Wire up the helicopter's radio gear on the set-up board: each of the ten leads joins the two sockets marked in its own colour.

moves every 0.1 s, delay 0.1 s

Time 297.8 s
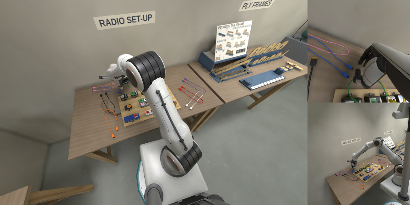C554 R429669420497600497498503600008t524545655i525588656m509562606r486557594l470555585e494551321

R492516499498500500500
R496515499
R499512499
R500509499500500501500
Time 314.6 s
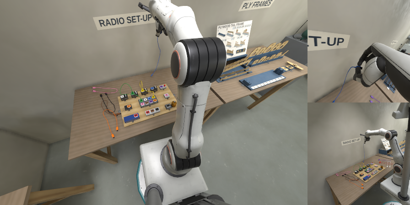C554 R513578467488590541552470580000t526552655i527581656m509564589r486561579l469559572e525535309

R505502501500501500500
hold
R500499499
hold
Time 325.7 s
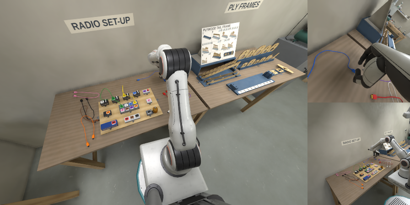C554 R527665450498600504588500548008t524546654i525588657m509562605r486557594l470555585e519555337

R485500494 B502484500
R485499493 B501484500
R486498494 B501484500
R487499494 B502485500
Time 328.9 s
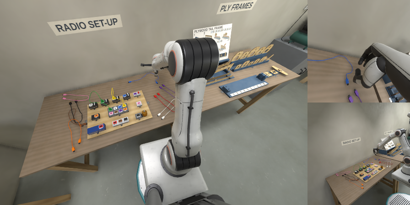C554 R505647446497597523502477597008t524546654i525588657m509562605r486557594l470555585e525537313

R500496503504474497500
R501497502503473497500
R501498502502473497500
R501499502501473497500
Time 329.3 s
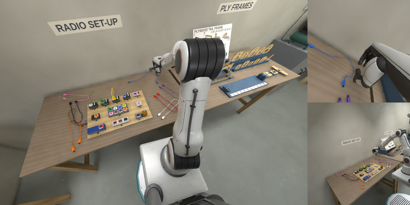C554 R505646448493596526462473589008t524546654i525588657m509562605r486557594l470555585e530538316

R501500502501473496500
R501501502502473496500
R500501502501472497500
R500501502501472496500
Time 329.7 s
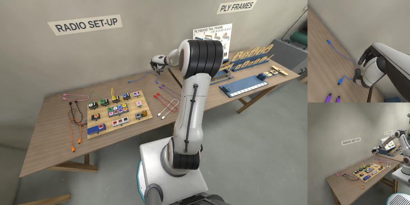C554 R504646449490596525427476564008t524546654i525588657m509562605r486557594l470555585e534543324

R501502503501473496500
R500503503500473496500
R500504503500474495500
R500505502500476495500
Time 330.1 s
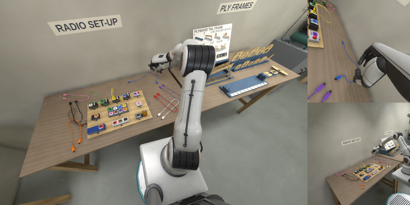C554 R504647450488597523408481534008t524546654i525588657m509562605r486557594l470555585e536550332

R500505502499477495500
R500506502499479495500
R499507503499480495500
R499508502499481495500
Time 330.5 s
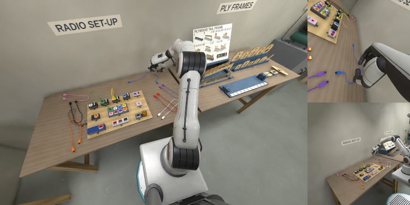C554 R504650450489598518401490497008t524546654i525588657m509562605r486557594l470555585e537564345

R499510502499482495500
R498512501499484495500
R498514501498486494500
R498519501498488495500
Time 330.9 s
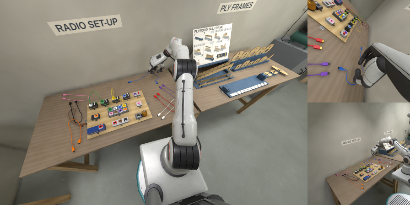C554 R503655451493599515404498472008t524546654i525588657m509562605r486557594l470555585e535577354

R499523501498491496500
R499525500498495498500
R499521500498498499500
R500512499
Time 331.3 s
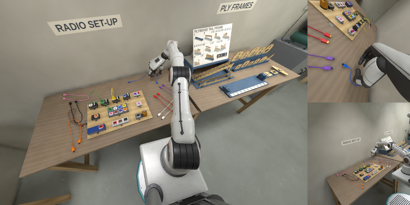C554 R503665451495599512407500463008t524546654i525588657m509562605r486557594l470555585e533587358

R500504499
hold
hold
R504504490500497500500
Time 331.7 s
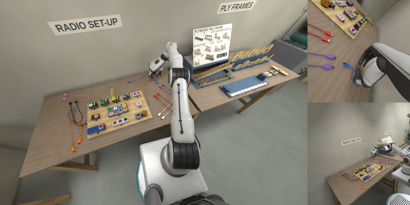C554 R503667451496599511407500463008t524546654i525588657m509562605r486557594l470555585e533590359

R507509481500495500500
R507513482500495500500
R505515487500495500500
R503517491499496500500
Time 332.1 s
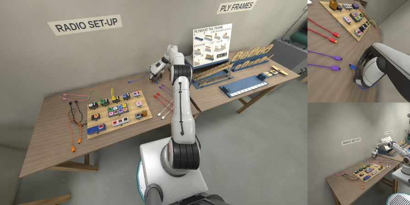C554 R505672446495599511410500457008t524546654i525588657m509562605r486557594l470555585e534584357

R501516494
R501514497
R500510498
R501505499
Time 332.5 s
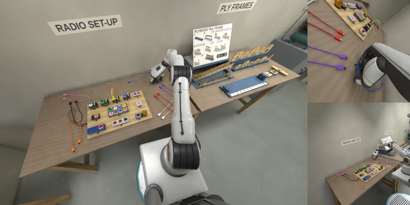C554 R506678444494599510411500454007t524546654i525587655m509562605r486557594l470555585e534586358

hold
Ri499501502
hold
Rt500502501i499500502
R501504499t500504501i500497502
hold
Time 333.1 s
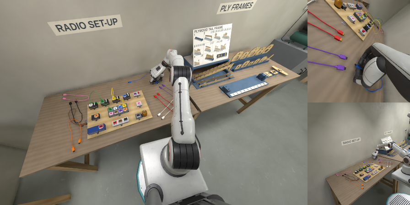C554 R506678444494599510411500455007t524546654i525587655m509562605r486557594l470555585e534586358

Rt500504500i500496501
Ri500496501
Rt501498500i500501501
Rt501501499i500499500m500500499r500500499l500500499
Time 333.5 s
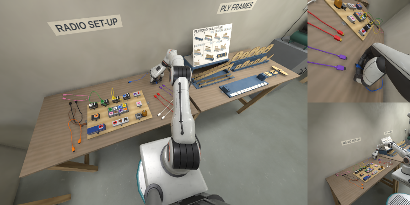C554 R506678444494599510411500455001t524550655i526584655m509562605r486557594l470555585e534586358

Rm500500496r500501496l501501497
Rt500502499i500498500m500499495r500500496l501500496
R502500499m500500495r500500496l501501496
R502496499r500501497l500501497
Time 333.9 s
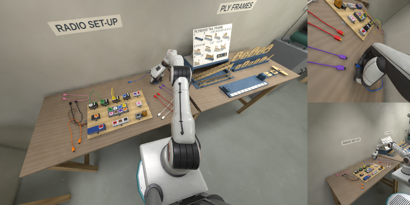C554 R506678444494599510411500455001t524550654i526584655m509562602r486557591l470556582e534586358

R501491499m500501498r500501497
R500485499i500498500m500500498
R500480499t500502500i500498500r499501498l500500499
R500478499t501503500i501497499m500500498l500500498
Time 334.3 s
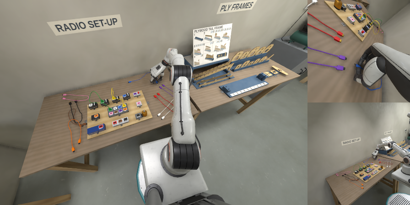C554 R506674444495599510411500454000t524551653i526583656m509562598r486558587l470557579e534583356

R500479499t501504499i501496498m500501497r500501497
R500482499i501495498m500501496r500501497l501501497
R500489499t500501500i500497499m500500496r500501496l501501497
Rm500500497
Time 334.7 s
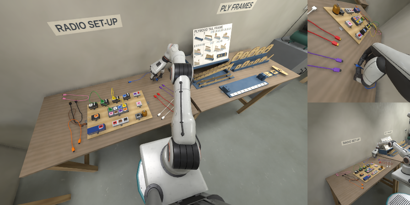C554 R506667444495599511411500454000t525553653i526582656m509563594r486559584l469557577e534581355

Rr500501498
Rt500502500
hold
hold
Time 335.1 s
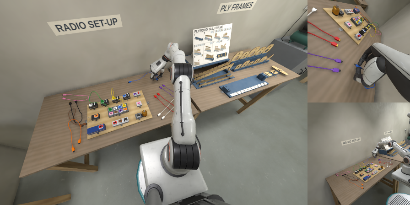C554 R506666444495599510411500454000t525552654i526582656m510563592r486560582l470558574e534581355

R490506492497505499500
R480512485494510498500i501496498
R475515482493512497500t499502499
R478514483494512497500t499503499i501495497m500501499r499501499l500501499
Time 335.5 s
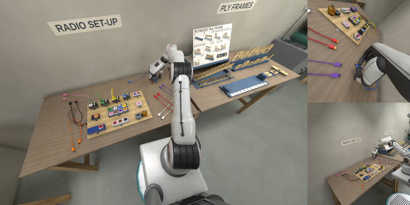C554 R501670439498600504407499463000t525552654i526582656m510563591r486560582l470558574e531577354

R487514489497507498500t500504499i501494497m500501498r499501498
R496514496499502500500t500505499i501493497l500501498
R500511499t500504499i501494497
R501507499t500502499i501496497m500500499r500501499
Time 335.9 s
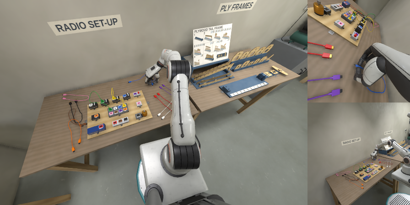C554 R496676436500600499404500472000t525553654i526581656m510564590r485561580l469559573e529577353

R501503499t500501500i501496498m499500500
R501502499m500500501r500500501l501499501
hold
R500501499
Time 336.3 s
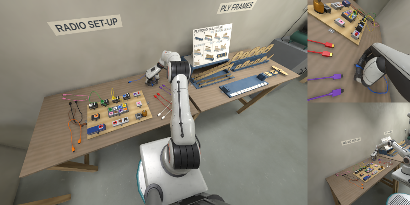C554 R496678436500600500404500472000t524552654i526581656m509564590r486561580l469559573e529577354

Rt500503499i501495497
Rr500500499
hold
Rt500501500i500499499
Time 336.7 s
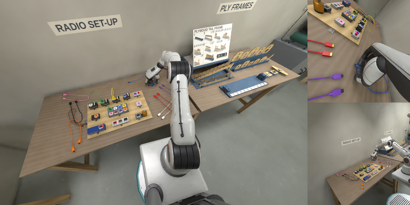C554 R496678436500600500404500472000t524552654i526581656m510564590r486560581l469559573e529577354

Rt500499500i500501500r500500501
Rt500498500i500501500
Rt500497500i500502500
Rt500497500i499503500
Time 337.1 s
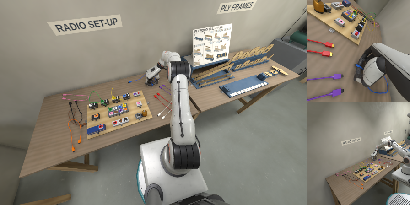C554 R496678436500600499404500472001t524551654i526582656m510564590r486560581l469559573e529577354

Ri499503500r500500499
Ri499503500
hold
R500500499
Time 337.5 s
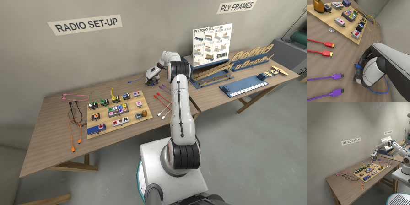C554 R496678436500600500404500472005t524549654i525585656m510564590r486560581l469559573e529577354

R500501499i500499500
Ri500499501
R501502499
R501502499
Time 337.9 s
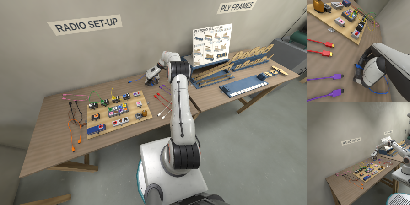C554 R496678436500600500404500472005t524548654i525585655m510564590r486560581l469559573e529577354

Ri500500501
hold
hold
R502503498500496500500i500501502
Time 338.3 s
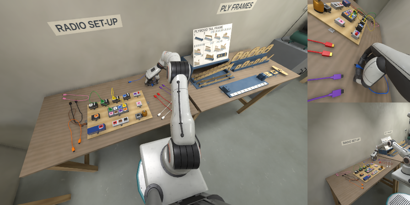C554 R496678436500600499404500472005t524548654i525585655m510564590r486560581l469559573e529577354

R502503498500493500500
R502503498500495499500
hold
hold
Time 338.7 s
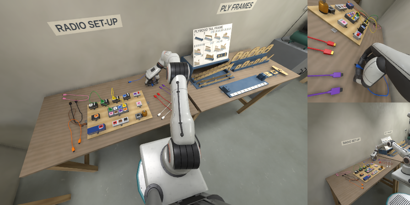C554 R496678436500600500406500466005t524548654i526585656m510564590r486560581l469559573e529579355

Rt500502501i500499502m499498515r500497513l501497511
Rt500504501i500496501
Rt500504501
Rt501503498i500498499
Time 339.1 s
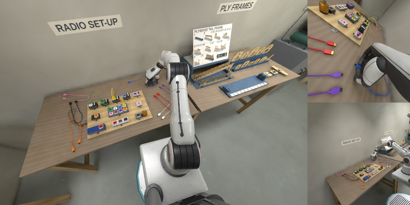C554 R496678435500600499406500466002t524550655i526584656m509561602r486557591l470555582e529579355

Rt502511494i502490495m500500497r500501497l500501498
Rt503519489i503482490m500500495r500500496l501500496
Rt503521489i504480489r500500496l501501496
Rt502517492i503483491m500500495r500500496l501501496
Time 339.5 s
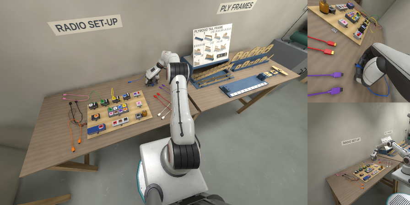C554 R496679435500600499406500466000t525555651i526581655m509562601r486557590l470556581e529579355

Rt502511497i504483491m500500496r500500496l501501497
R501499499m500500496r500501496l500501497
R501496499t502512497i502482490m500500496r499501496l500501497
R500495499t503515494i496482489m500500496r499501496l500501497
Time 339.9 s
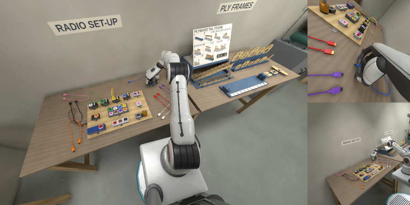C554 R496679435500600499406500465000t524557651i534579655m509562596r486558586l470557577e529579355

Rt505517492i495482489m500500496r499501496l500501497
Rt507518492i497481489m500501497l500501497
hold
Rm500502498r500502498
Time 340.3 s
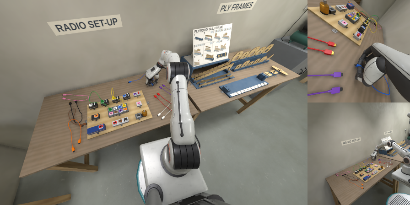C554 R496678435500600499406500465000t521557652i526579656m509562591r486559581l469559573e529579355

hold
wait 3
R500498499t508515494i504483490r500501499
R500496499t507512496i503486492
R500492499t507510497i503488493
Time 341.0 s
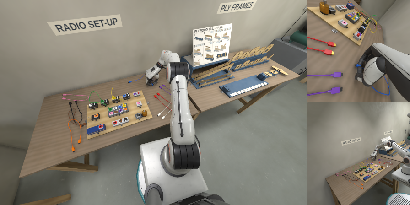C554 R496677435500600499406500465000t522556652i526579656m509564589r486561579l469559572e529579354

R500487499t506509497i502490493
R500482500t505508498i501490494
R500478500t505507498i501491494
R501479499t504507498
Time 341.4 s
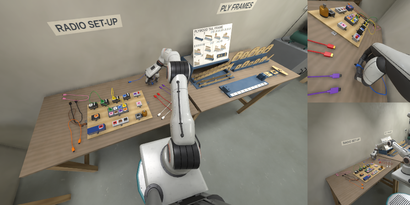C554 R496672435500600500406500465000t524556653i526579656m509564589r486561579l469559572e529577354

R501482499t504507498i502492495
R500489499t503506498
R500496499
Ri501492495
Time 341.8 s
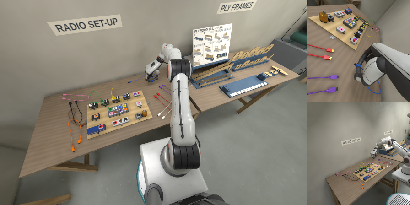C554 R496665435500600500406500465000t525555654i527579656m509564589r486561579l469559572e529574352

hold
R500497499
R497486498
R494472497t502506498
